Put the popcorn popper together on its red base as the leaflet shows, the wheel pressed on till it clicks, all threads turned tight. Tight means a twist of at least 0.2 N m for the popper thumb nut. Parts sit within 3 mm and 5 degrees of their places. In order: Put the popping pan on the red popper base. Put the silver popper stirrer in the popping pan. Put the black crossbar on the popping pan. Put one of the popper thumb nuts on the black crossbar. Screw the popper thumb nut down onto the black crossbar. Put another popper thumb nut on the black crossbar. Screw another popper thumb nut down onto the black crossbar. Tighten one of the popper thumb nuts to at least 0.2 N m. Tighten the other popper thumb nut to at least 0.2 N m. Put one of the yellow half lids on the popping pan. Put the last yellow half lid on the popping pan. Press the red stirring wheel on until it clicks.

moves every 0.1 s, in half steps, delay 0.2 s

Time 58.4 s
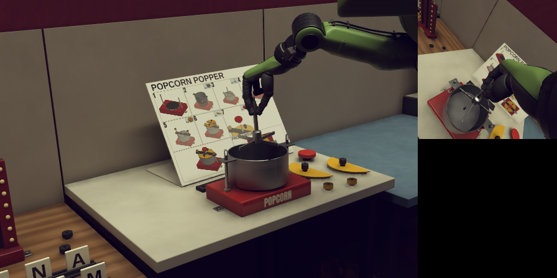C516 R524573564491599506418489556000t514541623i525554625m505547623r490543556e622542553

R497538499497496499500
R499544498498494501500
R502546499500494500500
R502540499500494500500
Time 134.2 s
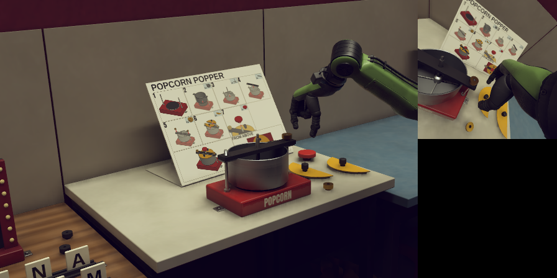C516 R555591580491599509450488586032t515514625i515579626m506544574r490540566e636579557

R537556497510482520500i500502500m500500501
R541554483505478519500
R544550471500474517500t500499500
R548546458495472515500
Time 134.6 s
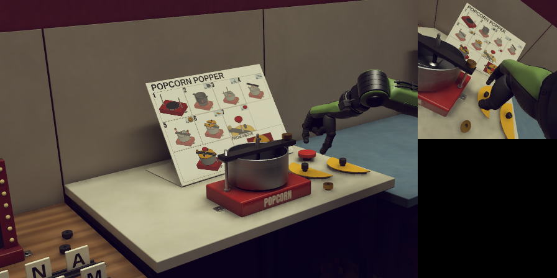C516 R564604581474595515443472577030t515516625i515578626m506544574r490540566e664581566

R548542450492472512500
R541534450490476508500
R533526458491482504500
R520516473494488502500
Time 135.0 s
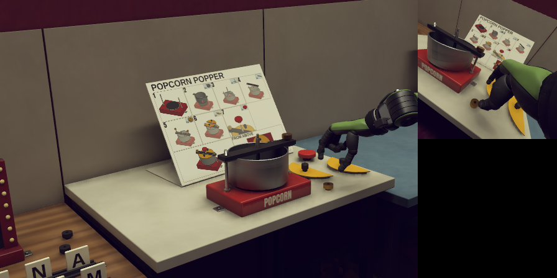C516 R573612572463593504431470566031t515515625i515578626m506544574r490540566e681574571

R508506488
hold
hold
hold
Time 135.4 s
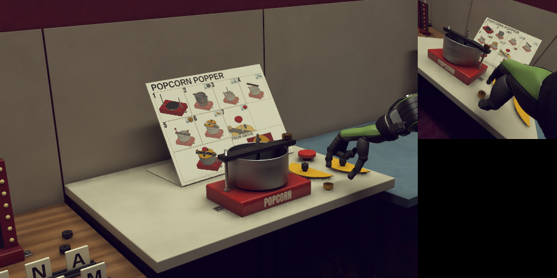C516 R576614568463593500428471563031t515515625i515578626m506544574r490540566e684572572

hold
hold
R501502502
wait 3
R495502510501508497500
R491504522504514494500
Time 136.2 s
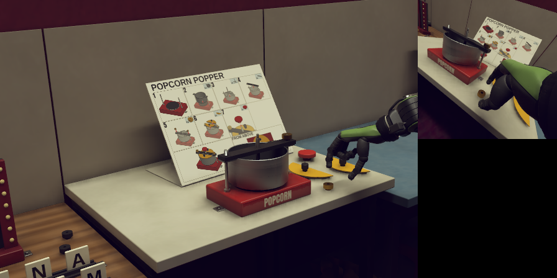C516 R576614569463593500428471563031t515515625i515578626m506544574r490540566e684572573

R486506531505520490500
R483506534503524486500
R483506528502528482500
R482506522499526479500
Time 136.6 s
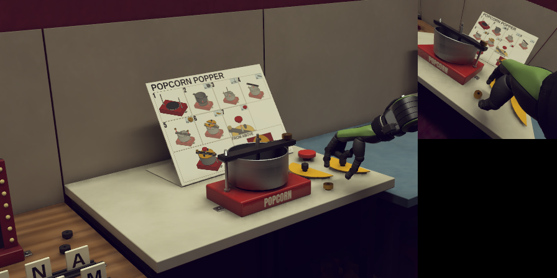C516 R574615573467594505433473569031t515515625i515578626m506544574r490540566e680576570

R484506508495524476500
R484506497493520475500
R484508485490516474500
R483514478488510474500
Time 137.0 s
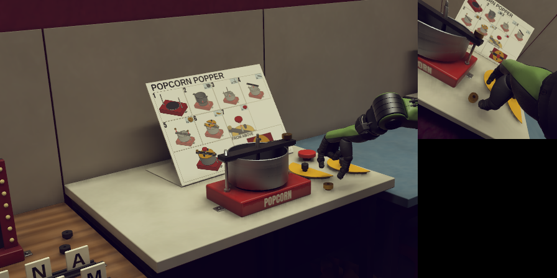C516 R571617577482598509443483581031t515515625i515578626m506544574r490540566e668584562

R489522483491504482500
R496530491495496491500
R501530497499494498500
R502526499500494500500
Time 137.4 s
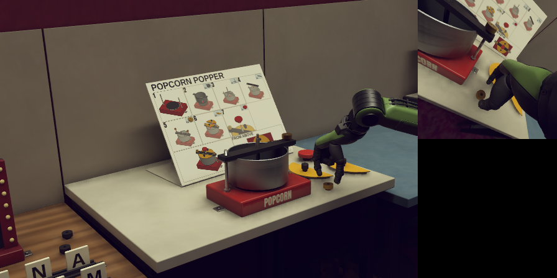C516 R569620573499600502448498585031t515515625i515578626m506544574r490540566e655589553

R500516500
hold
hold
hold
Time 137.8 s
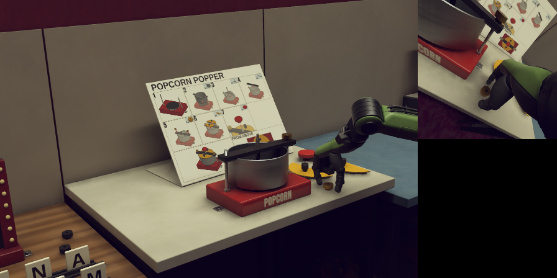C516 R569626573500600501445499583031t515515625i515578626m506544574r490540566e656590552

Rt501505500i500495500
Rt500506500
Ri500495500
Rt500505500i500494500
Rt500505500i500494500
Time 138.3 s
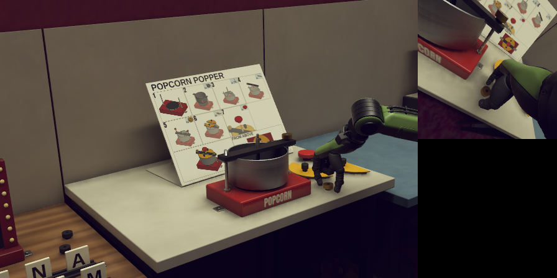C516 R569626573500600501445499583026t515518625i515575626m506544574r490540566e656590552

Ri499494500
Rt500505500i500494500
Rt500505500i500494500
Rt500506500i501493500
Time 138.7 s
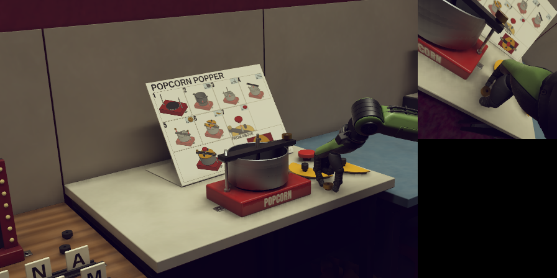C516 R569626573500600501445499583017t515523625i515567626m506544574r490540566e656590552

Rt500506500i501493500
Rt500503499i500496499
Rt501507498i501492497m500500498r500500498
Rt501510497i502490496m500500497r500500497
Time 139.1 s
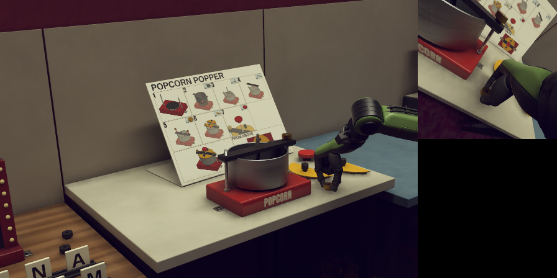C516 R569626573500600501445499583011t515527625i515563627m506544574r490540566e656590552

Rm500500497r500500497
Rt501511498m500500497r500500497
R500500500i501491498m500500497r500500497
Rm500500497r500500497
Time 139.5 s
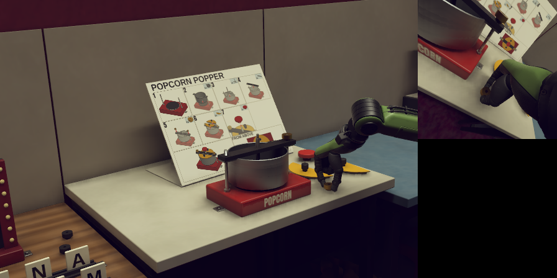C516 R569626573500600501445499583011t515527625i516561625m506544572r490541564e656590552

R500498500
R500492500m500500497r500501497
R500484500500504500500
R500478500500506500500
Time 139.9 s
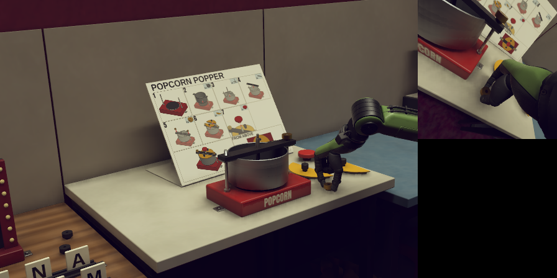C516 R569626573500600501445499583010t515528625i516562626m506544568r490541560e656590552

R498472501501506502500i501490497m500500497r500501498
R496464500501506502500
R491454499501506504500
R480440499502504510500
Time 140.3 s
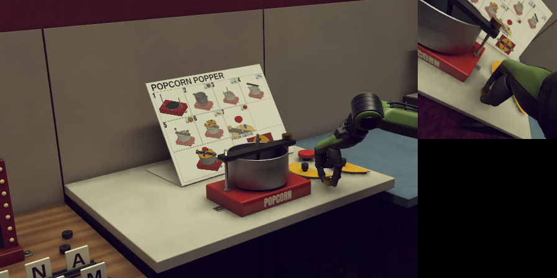C516 R569622573500600501448499585010t515528625i516562626m507544565r490542558e655589553

R471426498503504514500
R464412496502504516500t501510497m500501499r500501499
R460400496503502520500
R458396496503502520500
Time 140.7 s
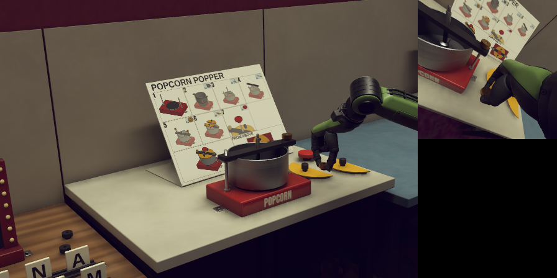C516 R565610573494600503451495587010t515528625i516562626m507544564r490542556e651587555

R460394496503502518500
R460394496502500516500
R461394498503498514500
R458396496502496510500
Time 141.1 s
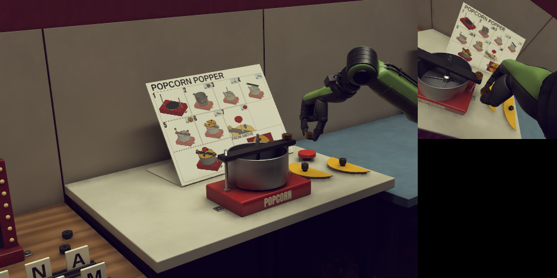C516 R555585572478598504454486588011t515528624i516562626m507545563r490543556e638581556

R454396498500494506500
R447400496499490503500
R440404493500484500500
R431416487500478494500
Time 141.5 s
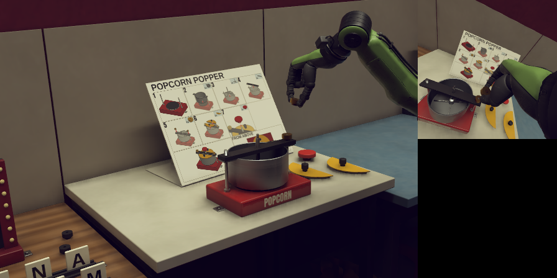C516 R546563571472596504452482586011t515528624i516562626m507545563r490543556e622572554

R427430482500472489500
R427450476501468485500
R429472471503468484500
R430494468503466486500
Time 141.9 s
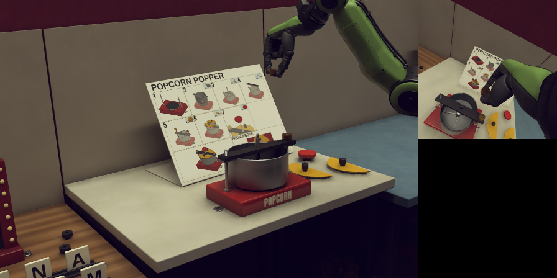C516 R533549569476597500439485578011t515528624i516562626m507545563r490543556e608561549

R432512466505468485500
R431536464505468485500
R433558463506468487500
R442582464505472490500
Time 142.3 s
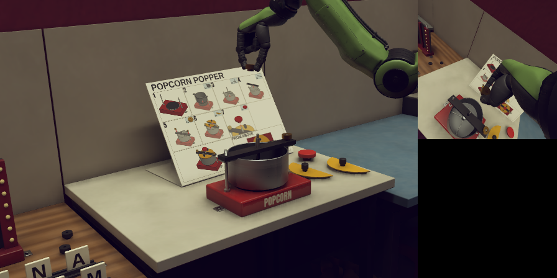C516 R519546562489599497421493561011t515528624i516562626m507545563r490543556e598550540

R452598469504478492500
R464606477502486495500
R475606484503490497500
R486594490501494497500
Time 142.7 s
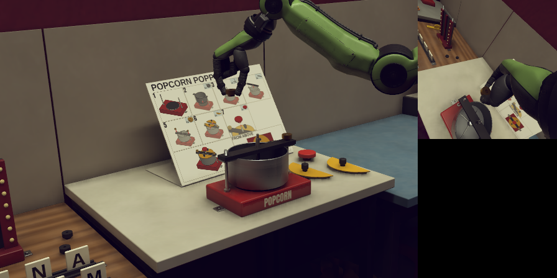C516 R507561555498600499410498544011t515528624i516562626m507545563r490543556e594548534

R493576494
R497556497
R499544498
R500530500
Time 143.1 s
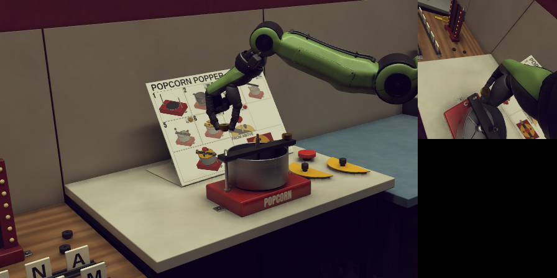C516 R504580553501600500408500539011t515528624i516562626m507545563r490543556e595552531

R502522499
R500512500
hold
hold
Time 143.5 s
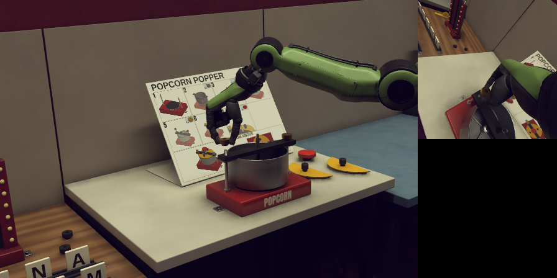C516 R503587552500600500408500539011t515528624i516562626m507545563r490543556e597555531

Rt502510498
hold
hold
R502500499
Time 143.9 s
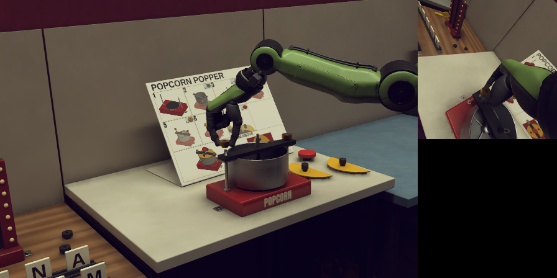C516 R503588552500600500408500539011t516528624i516562626m507545563r490543556e597555531

R502504499
R502508499
R501510497
R499510498
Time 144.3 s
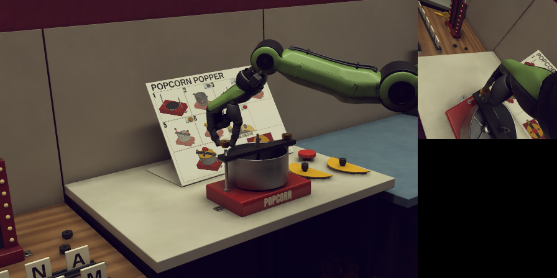C516 R504588552500600500408500539011t516528625i516562626m507545563r490543556e597556531

R499510498
R500510500
R502510499
R500506500
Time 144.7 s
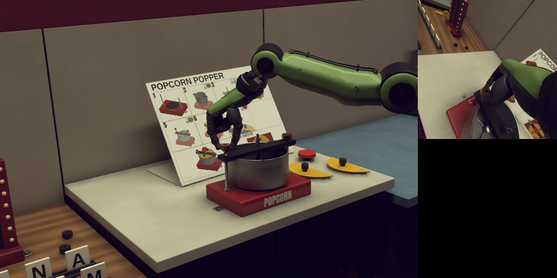C516 R504590552500600500408500539011t516528625i516562626m507545563r490543556e597557531

hold
hold
hold
hold
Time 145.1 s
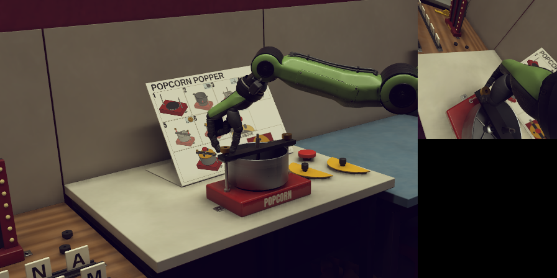C516 R504592552500600500408500539011t516528625i516562626m507545563r490543556e597557530

Rt500505499i500494498
Rt500501500i500499500
R502500499t500499500i500501500
R504500499t500498500i500503500
R504500499t500496500i500503500
R504500499t500493500i500508500m500500502r500499502
R506498498t500487500i500516499m500499505r500498506
R506498498500502500500t500482499i500520499m500500506r500497507
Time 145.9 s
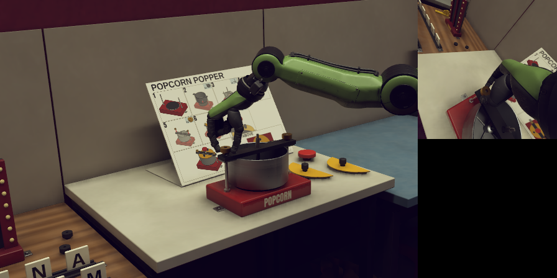C516 R504592552500600500408500539017t516524625i515566626m507545563r490543556e598558530

R506500498t500488499m500500506r500498506
R507500495m500500506r500499504
R507500495m500499505r500500503
R507498495
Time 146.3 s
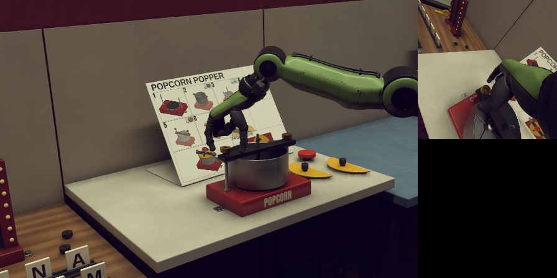C516 R505591552500600500408500540042t516508624i515585625m507545569r490540563e599559530

R507498495t499500500
R509500495
R509500496
R509500496500502500500
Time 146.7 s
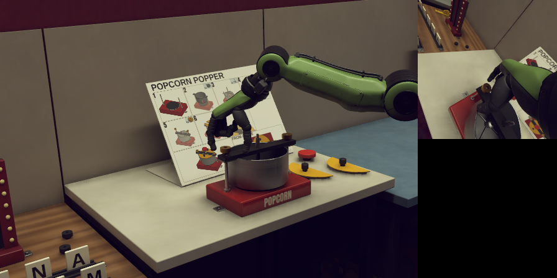C516 R507591551500600500408500540044t515507624i515587625m507544574r490540566e600562530

R520498497500504500500
R532500499500504500500
R529502502500506500500
R521502505i499495501
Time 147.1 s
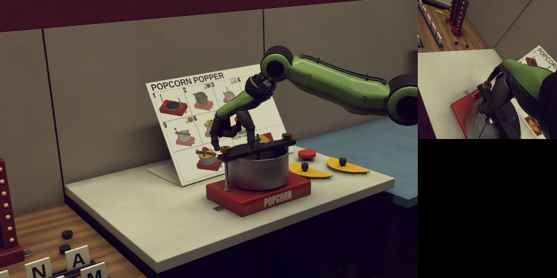C516 R509591550500600500409500541044t515507624i515587625m507544574r490540566e602564531

R516502503i499491501
R515500499499502498500i500490501
R511502494i501490501
R508502488i501491500
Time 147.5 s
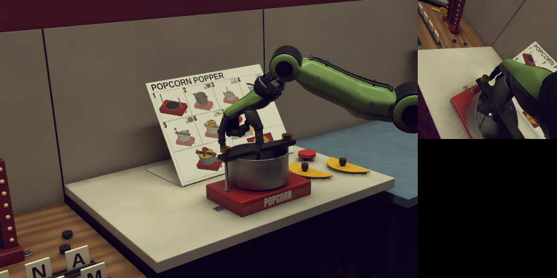C516 R514591551499600500410499544046t515507624i514592625m507544574r490540566e605568532

R505502485500498500500
R504502482500496500500i502495500
R499500479500494500500
R493500477500494500500
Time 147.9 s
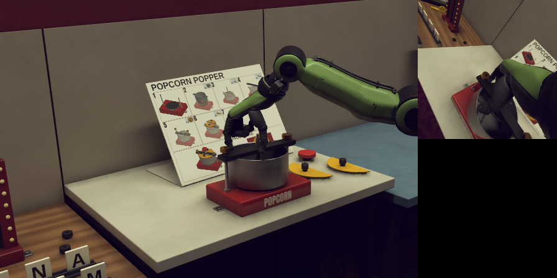C516 R516592550500600500410500544042t515507624i514584625m507544574r490540566e607570531

R490502478500494500500i502501501
R486502480500494500500i502505501
R483504483500494500500i502508500
R482504487499494498500i502510500
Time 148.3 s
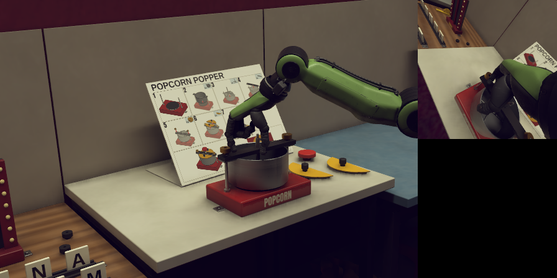C516 R516592548500600500409500542039t515507624i514578625m507544574r490540566e606570530

R482504492i501512500
R482502498500498500500i500513499
R485502506i499513499
R489500511i499511499
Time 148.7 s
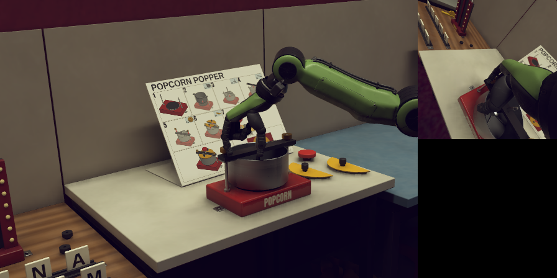C516 R513592545500600500408500538040t515507624i517581626m507544574r490540566e604569528

R493500515500502500500
R496500518500504500500i498505499
R500500522500504500500i498502499
R503500520500506500500i497499500
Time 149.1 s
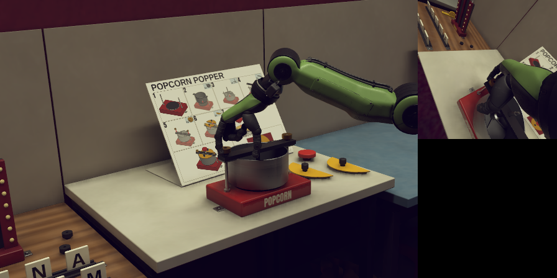C516 R511592546500600500408500538046t515507624i518591625m507544574r490540566e603567529

R507498519500506500500i497496500
R511498517500506500500i496493501
R514500514i497491501
R515500511500504500500i498490501
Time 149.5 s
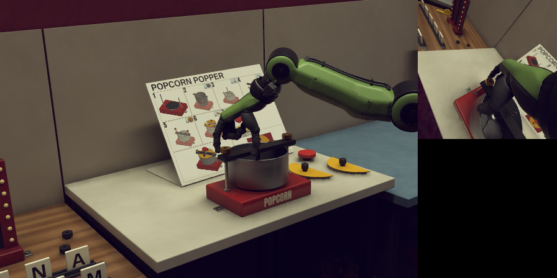C516 R511592549500600500409500541048t515507624i516596624m507544574r490540566e603567530

R514500503500504500500i500490501
R512500498i501490500
R511500494
R509500490i502495500
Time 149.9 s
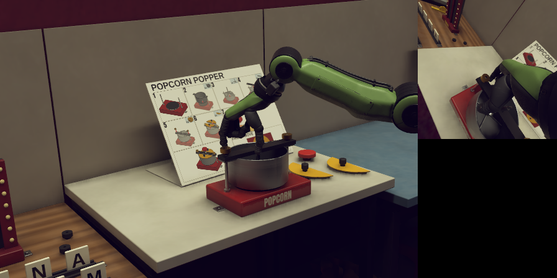C516 R514592551500600500410500544044t515507624i513588625m507544574r490540566e605568532

R506500487500498500500
R503500484500496500500i502498501
R499500481500494500500i502499501
R494500479500494500500i503500501
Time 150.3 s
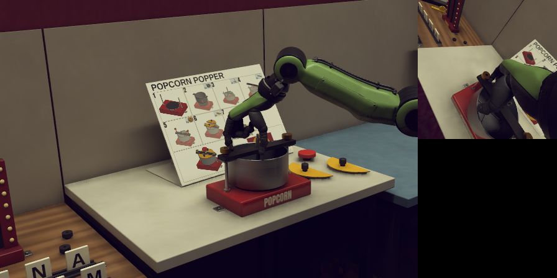C516 R516592551500600500410500544042t515507624i513584625m507544574r490540566e607570532

R489502476500494500500i503502500
R485502478500494500500i503505500
R483502483499494498500i503508500
R481502488499494498500i502511500
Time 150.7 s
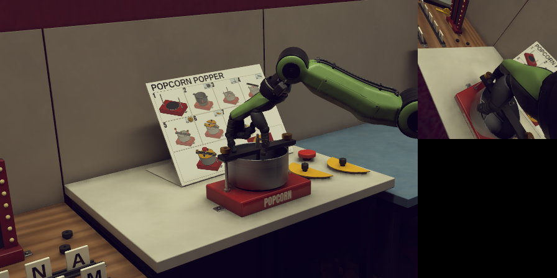C516 R516592548499600500409499542039t515507624i514579626m507544574r490540566e607571530

R481502494i501512500
R484502502500498500500i500512499
R488502507i499511499
R492500512
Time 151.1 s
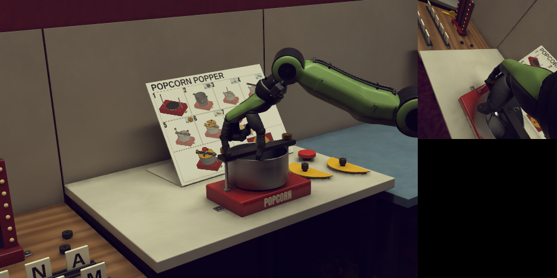C516 R513592545500600500408500538041t515507624i518582626m507544574r490540566e605569528

R493498515500502500500
R496498518500504500500
R499500520i498501500
R504500522501506502500
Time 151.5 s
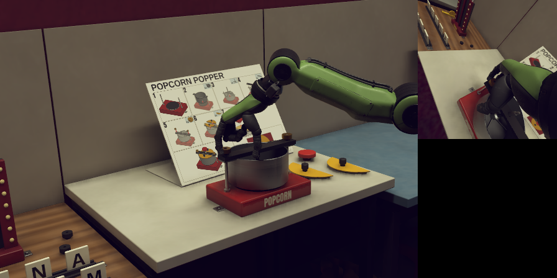C516 R511592546501600500408500539046t515507624i518592625m507544574r490540566e603567529

R508500521i497496500
R511500519500506500500i497494500
R515500516500506500500i496492500
R517500511500506500500i496490500
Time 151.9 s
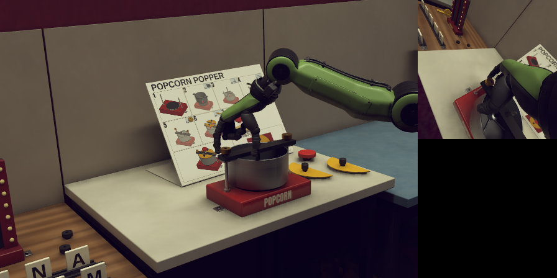C516 R511593549500600500409500541048t515507624i517595625m507544574r490540566e604567531

R517500504i498489501
R513498500i500489501
R509498495
R508500493i502496500
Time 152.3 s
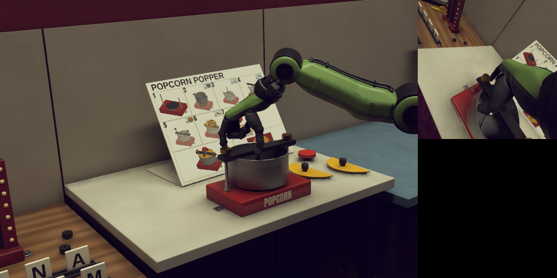C516 R514593551500600500410500544044t515507624i512588625m507544574r490540566e605568532

hold
R502500495i502498501
Ri502500501
Ri502502501
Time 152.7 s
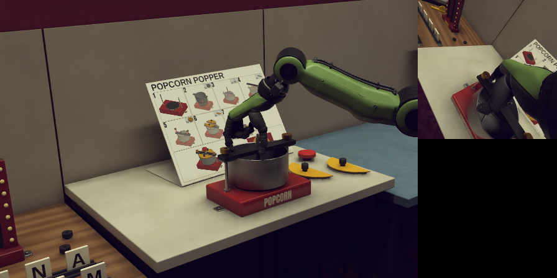C516 R516593551500600500410500544041t515507624i513583625m507544574r490540566e607570532

Ri503502500
R496500491500498500500i503503500
R497500486500496500500
R497500480500494500500i503504500
R494500479
